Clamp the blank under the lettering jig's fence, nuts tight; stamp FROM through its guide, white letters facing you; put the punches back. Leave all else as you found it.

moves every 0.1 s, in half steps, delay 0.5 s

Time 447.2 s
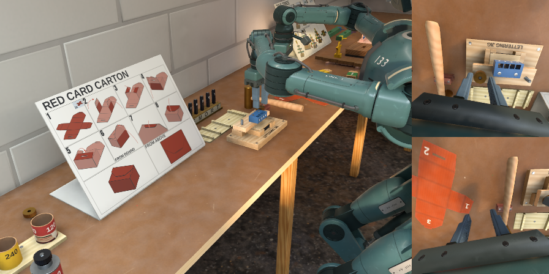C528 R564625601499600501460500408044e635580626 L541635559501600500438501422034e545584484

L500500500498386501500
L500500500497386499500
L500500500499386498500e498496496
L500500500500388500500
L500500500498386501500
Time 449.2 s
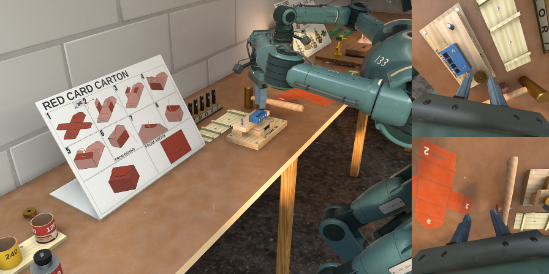C528 R564625601499600501460500408044e635580626 L541635559500600501468499595034e545579484

L500518500499474498500
L500508500500490500500
hold
hold
L500498500500546500491
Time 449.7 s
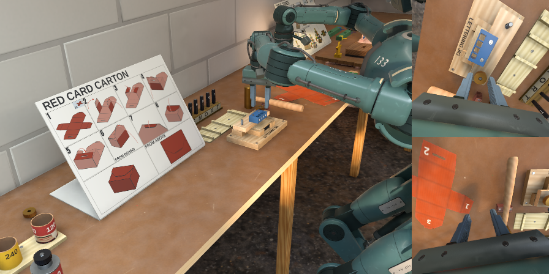C528 R565625601499600501460500408044e635580626 L541637560500600500406500535034e545578484

L500500500500592500500e500502500
L500500500500612500500
L502500499500614500500
L502502499500614500500
L502502499502612499496e497506497
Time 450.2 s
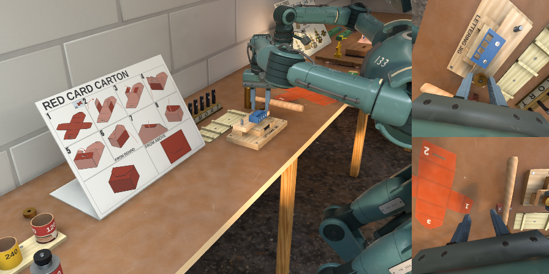C528 R564625601499600501460500408044e635580626 L541639560500600500405500530034e545579484

L502502499502614499500
L502502499502614499500
L502502499502614499500e497504493
L502502499502614499500
L502502499502614499500
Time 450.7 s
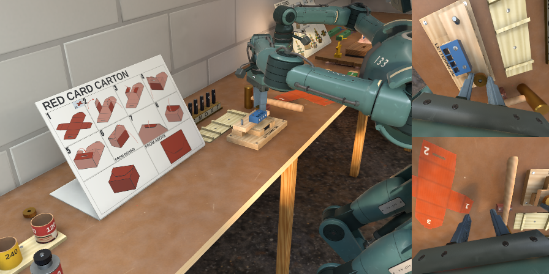C528 R564625601499600500460500408044e635580626 L541639560500600500474500597029e545581484

L501502497502612499500
L501502497502612499500e497504497
L501502497501614497500
L501502497499614498500
L501502497500614500500e499502498
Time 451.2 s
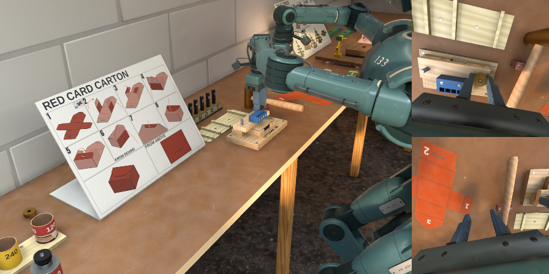C528 R564625601499600501460500408044e635580626 L541639560500600501570500572028e545582484

L501502497500612500500
L501502497500612500500
L501502497500612500500
L501502497500614500500e501500502
L501502497502614499500
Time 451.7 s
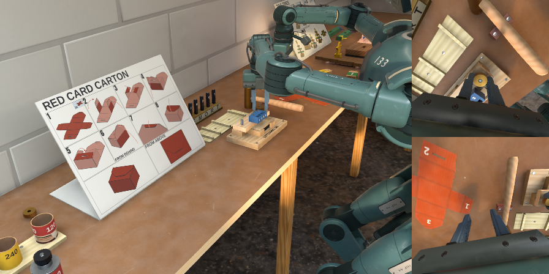C528 R564625601499600500460500408044e635580626 L541639560501600501597500477028e544584484

L501502497502614499500
L499502498502612499500
L499502498502614499500e499500498
L499502498502614499500
L499502498502614499500
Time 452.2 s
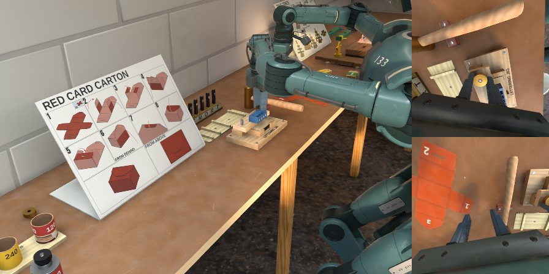C528 R564625601499600500460500408044e635580626 L541639560501600500531500405028e545584484

L499502498502612499500
L499502498502604499500
L499502498502566499500e497498493
L499502498502526499500
hold
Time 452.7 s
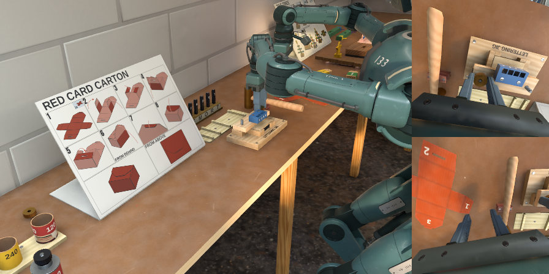C528 R564625601499600500460500408044e635580626 L541639560501600499434500425028e545585485

hold
L499500498499490498510
L499498498499478498506
L500486500500468500500
L500478500500458500500
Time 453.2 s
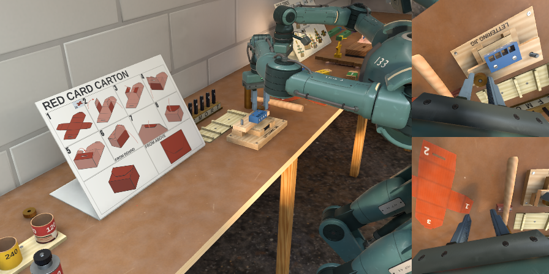C528 R564625601499600501460500408044e635581625 L541639560500600500403500476028e545585484

L500482500500432500500
L500494500499404498500e500492500
L500500500499390498500
L501500502498386501500
L501500502498386501500
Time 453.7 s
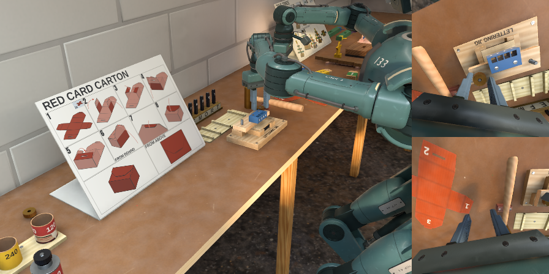C528 R564625601499600501460500408044e635581625 L541637559500600500409500459034e545585484

L500500500500388500500e498492496
L500500500500386500500
L500500500498386501500
L500500500497386499500
L500500500499386498500e499494498
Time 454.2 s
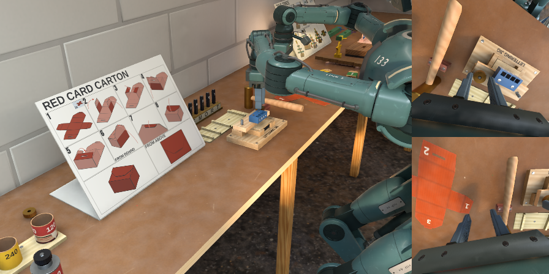C528 R564625601499600501460500408044e635580626 L541635560501600500475500403034e545584484

L500500500500386500500
L500500500500388500500
L500500500500386500500e499494498
L500500500499386498500
L500500500497386499500
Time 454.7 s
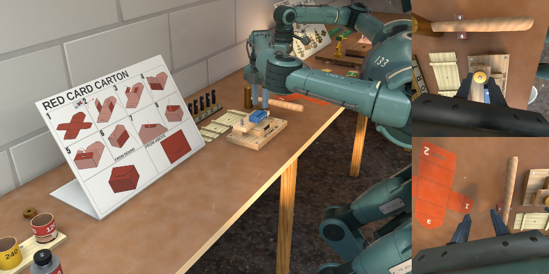C528 R564625601499600501460500408044e635580626 L541635560501600500570499429034e545583484

L500500500497386499500e503490503
L500500500500388500500
L500498500500388500500
L500500500499386498500e501494497
L500500500499386498500
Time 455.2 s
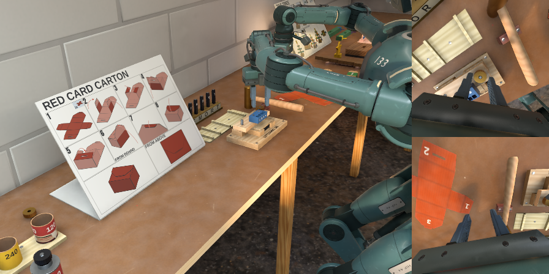C528 R564625601499600501460500408044e635580626 L541635560501600501597499524034e544581483

L500500500498386501500
L500500500498386501500e503492503
L500500500500386500500
L500500500500386500500e503488501
L500500500499386498500
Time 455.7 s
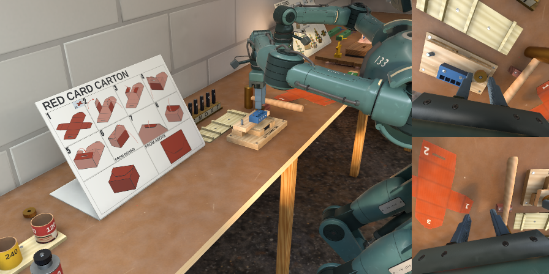C528 R564625601499600501460500408044e635580626 L541635560501600501529499596034e545579484

L500502500499392498500
L500514500500418500500
L500524500500446500500e501502502
L500518500500472500500
L500506500
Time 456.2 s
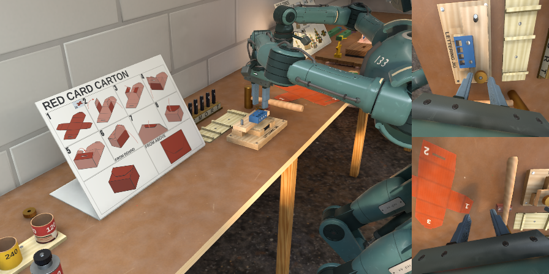C528 R564625601499600501460500408044e635580626 L541635560500600500432500573034e545577484

hold
hold
L500500500500546500491
L500500500500592500500
L500502500500612500500
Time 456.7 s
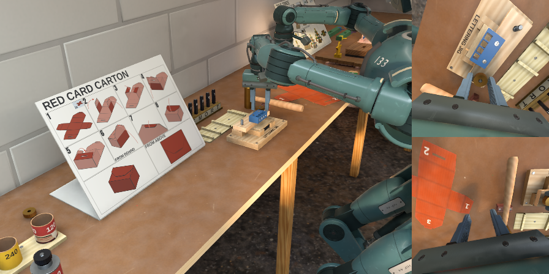C528 R564625601499600501460500408044e635580626 L541639560500600500404500527034e546577484

L502502499500612500500e498504496
L502502499500612500500
L502502499500614500496
L502502499502614499500
L502502499502612499500e497504493
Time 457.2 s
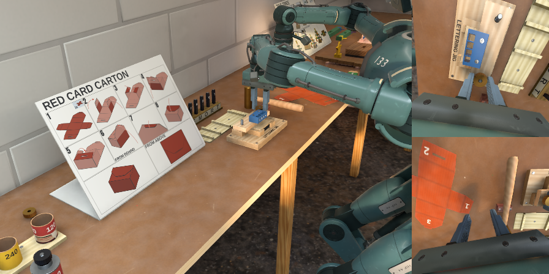C528 R564625601499600501460500408044e635580626 L541639560500600500423500564029e545579484

L502502499502612499500
L504502498502614499500
L504502498502614499500
L503502497502612499500e495506493
L503502497502612499500
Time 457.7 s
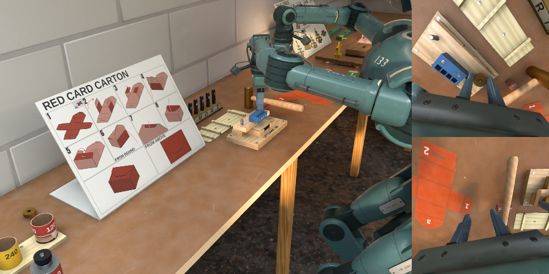C528 R564625601499600500460500408044e635580626 L541639560500600500515500599029e545581484

L503502497501612497500
L501502497499614498500e501504502
L501502497499614498500
L500502496500614500500
L500502496500612500500e498502496
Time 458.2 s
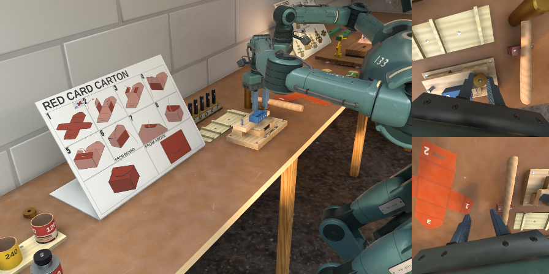C528 R564625601499600500460500408044e635580626 L541639560500600501592500538029e545582484

L500502496500612500500
L500502496500612500500
L498502496500612500500
L499502498500612500500e501500497
L499502498502614499500
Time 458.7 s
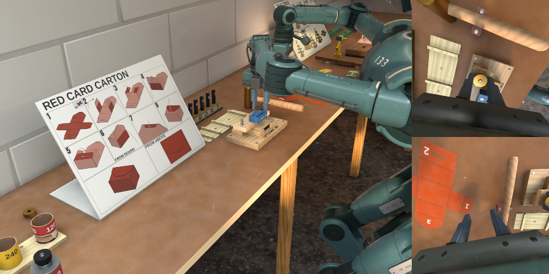C528 R564625601499600500460500408044e635580625 L541639560501600501580500440029e544584484

L499502498502614499500
L499502498503612501500
L499502498503612501500e497502497
L499502498502614499500
L499502498502606499500
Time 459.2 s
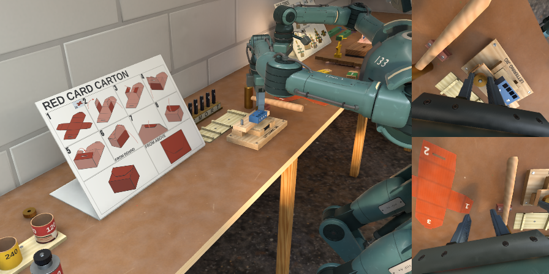C528 R564625601499600500460500408044e635580626 L542639560501600500491500400029e545585485

L499502498502566499500
hold
L500502500499504498500
hold
hold
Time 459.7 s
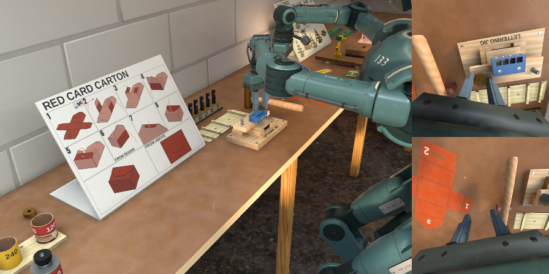C528 R564625601499600501460500408044e635580626 L541639560500600499410500456029e545585485

L500500500499490498510e501492497
L500498500499478498506
L500486500500468500500
L500474500500458500500
L500480500500432500500
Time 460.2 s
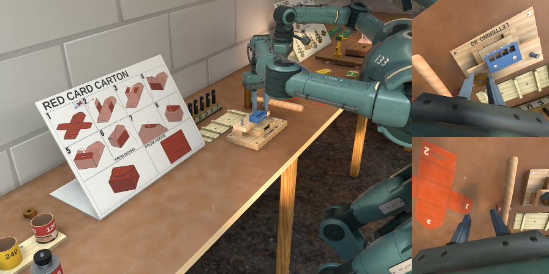C528 R564625601499600501460500408044e635580626 L541639560500600500403500475029e545586485

L500492500499406498500
L502500499499392498500e499496498
L500500500500390500500
L500500500498388501500
L500500500498386501500e501496502
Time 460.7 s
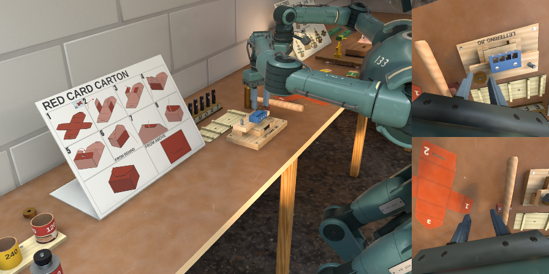C528 R564625601499600501460500408044e635580626 L541636559500600500414500449035e545584484

L500500500500388500500
L500500500500390500500e498494496
L500500500499388498500
L500500500499388498500e500490500
L500500500499388498500
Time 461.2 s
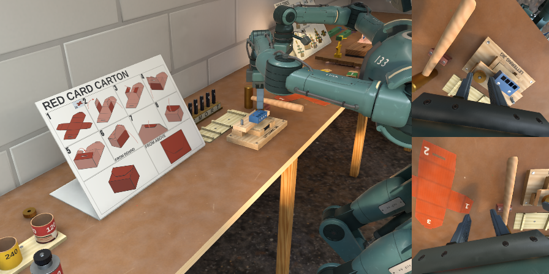C528 R564625601499600501460500408044e635580626 L541635559501600500495500400035e545583484

L498500501498388501500
L500500500498388501500
L500500500497388499500e502492499
L500500500499388498500
L500502500500394500500
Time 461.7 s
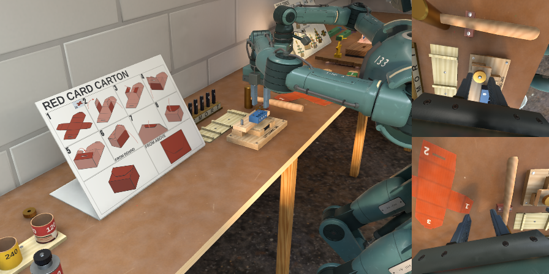C528 R564625601499600501460500408044e635580626 L541635560502600501582499443035e544582484

L500516500500418500500
L500526500500446500500e499504498
L500520500500472500500
hold
hold
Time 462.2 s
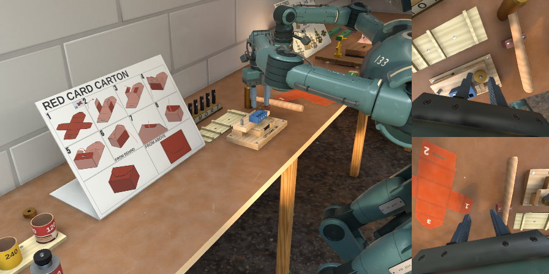C528 R564625601499600501460500408044e635580626 L541635560501600501592499540035e545580484

L500500500500546500485
L500500500500590500500
L500502500500610500500
L500502500500612500500e501504497
L500502500502612499500
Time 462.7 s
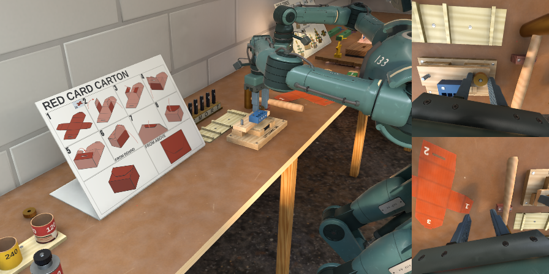C528 R564625601499600501460500408044e635580626 L541639560500600501573499569035e544581484

L500502500502612499500
L502502499503612501500e498502501
L502502499502612499500
L502502499502612499500
L502502499502612499500
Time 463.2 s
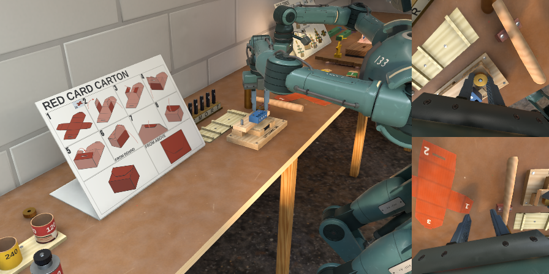C528 R564625601499600501460500408044e635580626 L541639560501600501600499494028e544583484

L502502499502612499500e499502498
L504502498502614499500
L504502498502612499500
L504502498504612498500
L503502497504612498500e495502498
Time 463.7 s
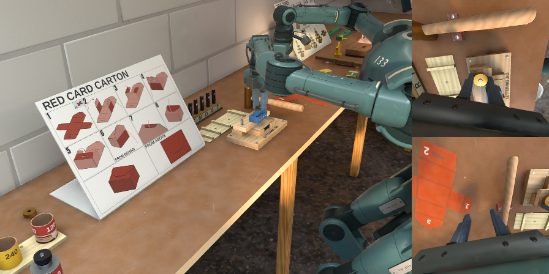C528 R564625601499600500460500408044e635580626 L541639560501600500547499412028e545584484

L503502497504614498500
L503502497503614497500
L503502497501608497500
L499500498500460500500e500496504
hold
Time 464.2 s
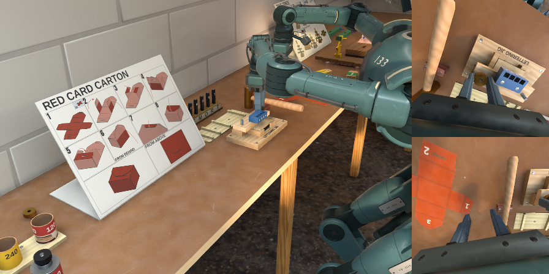C528 R564625601499600500460500408044e635580626 L541639560500600499450499413028e545585485

hold
hold
L498500501498496501490
L498500501498504501500
L498500501498520501500
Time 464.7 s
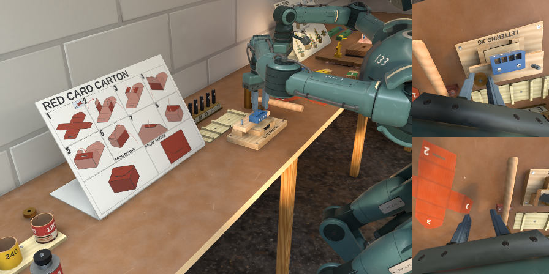C528 R564625601499600501460500408044e635580626 L541639560500600500417500445028e545585485

L498500501501538502500
L498500501501546502500
L498500501501538502500
hold
hold
L498500501501510502500
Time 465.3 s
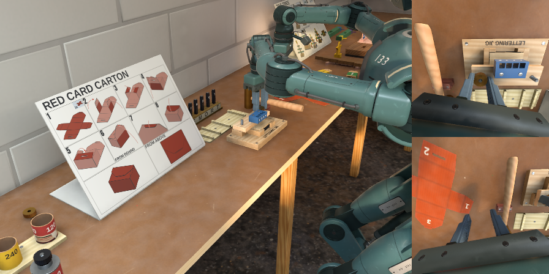C528 R564625601499600501460500408044e635580626 L541639560500600500422500437028e545585485

hold
hold
hold
L498500501500508500510
L498500501500508500505
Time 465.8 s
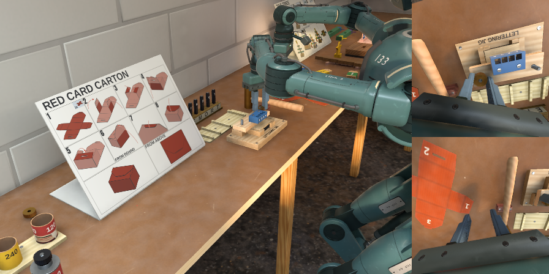C528 R564625601499600501460500408044e635580626 L541639560500600500411500454028e545585485

hold
hold
hold
hold
L500492500500496500503
L500482500500490500500
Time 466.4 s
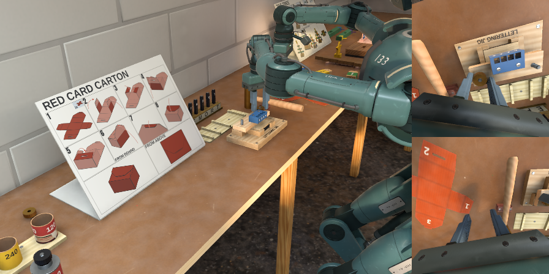C528 R564625601499600501460500408044e635580626 L541639560500600500410500456037e545585485

L500462500500478500500
L500448500500468500500
L500448500499462503500
L500458500498454501500e508470503
L500476500500430500500e504476500
